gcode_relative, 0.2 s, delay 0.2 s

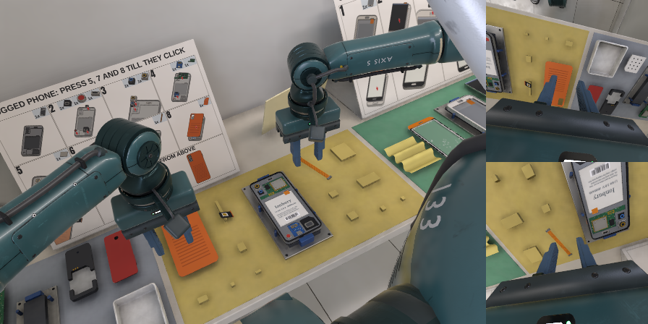R 480 -89 887, 0 1 -100, 21 98 1, 36. L 410 223 932, 0 0 -100, 9 100 0, 39. Base. Camera 39 223 1422, 66 -26 -70, -47 -87 -13

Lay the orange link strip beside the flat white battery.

T1 G91 G1 X5.0 Y-8.9 Z-1.2 A0.0 B0.0 C7.3 S32.0
